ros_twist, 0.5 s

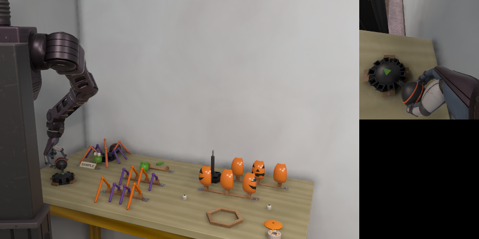R 472 -6 53, 12 -46 -88, -31 83 -47, 44, tips 12 9 104, 19 66 105, 5 66 105, -9 36 47, -18 35 43. Base. Camera -1007 -462 611, 97 -4 -24, -4 -100 0

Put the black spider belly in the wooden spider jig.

twist: {linear: {x: 0.001, y: 0.001, z: -0.012}, angular: {x: 0.03, y: -0.09, z: 0.00}}
gripper: {position: 0.030}
thumb: {thumb_x: 0.000, thumb_y: 0.000, thumb_z: 0.000}
index: {index_x: 0.000, index_y: 0.000, index_z: 0.000}
middle: {middle_x: 0.000, middle_y: 0.000, middle_z: 0.000}
ring: {ring_x: 0.000, ring_y: 0.000, ring_z: 0.000}
little: {little_x: 0.000, little_y: 0.000, little_z: 0.000}
cmd_vel: {linear: {x: 0.000, y: 0.000}, angular: {z: 0.000}}
